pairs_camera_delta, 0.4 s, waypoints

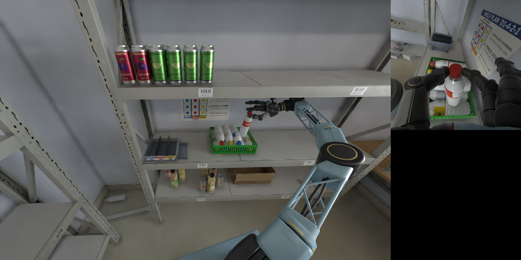R 396 -115 948, -93 21 30, 6 -71 70, 22, tips 0 -25 175, 30 96 176, 0 21 177, -30 95 176. Base. Head -15 34. Camera 1650, 0 -83 -56

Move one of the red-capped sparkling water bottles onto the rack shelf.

position x=-2 y=-27 z=+35 rotation rx=-11.1 ry=+5.1 rz=+3.4 grip=-15 thumb thumb_x=+0 thumb_y=+28 thumb_z=-12 index index_x=+0 index_y=+0 index_z=+0 middle middle_x=+0 middle_y=-43 middle_z=-23 ring ring_x=+0 ring_y=+0 ring_z=+0 | base forward=+0 left=+0 turn_left=+0.0
